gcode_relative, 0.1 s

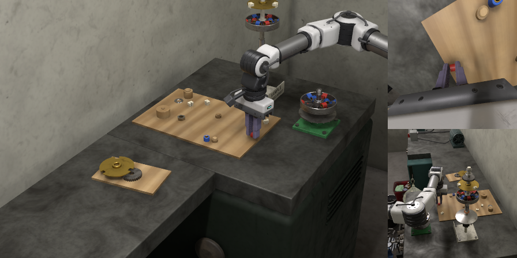R 742 48 890, 1 0 -100, 87 -50 1, 15. Base. Camera 464 1569 1856, 25 -82 -52, -96 -27 -3

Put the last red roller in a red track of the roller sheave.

G91 G1 X0.0 Y0.0 Z0.0 A0.0 B0.0 C0.0 S10.5
